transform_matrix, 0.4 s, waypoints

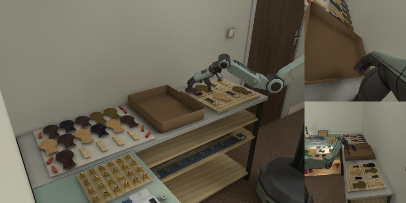R 653 -479 162, -22 -27 -94, 70 -71 4, 99, tips 19 -3 148, 30 115 150, 9 115 150, -13 49 79. Base. Camera 1751 678 879, -48 -75 -45, -84 54 -2
matrix: 0.678 0.700 -0.224 0.653 0.649 -0.713 -0.267 -0.479 -0.346 0.036 -0.937 0.162; gripper: 0.099; thumb: 0.019 -0.003 0.148; index: 0.030 0.115 0.150; middle: 0.009 0.115 0.150; ring: -0.013 0.049 0.079
base: 0.000 0.000 0.000

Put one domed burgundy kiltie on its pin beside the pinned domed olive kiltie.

matrix: 0.677 0.701 -0.225 0.654 0.649 -0.713 -0.267 -0.480 -0.348 0.035 -0.937 0.161; middle: 0.009 0.114 0.150
base: 0.033 0.000 0.000
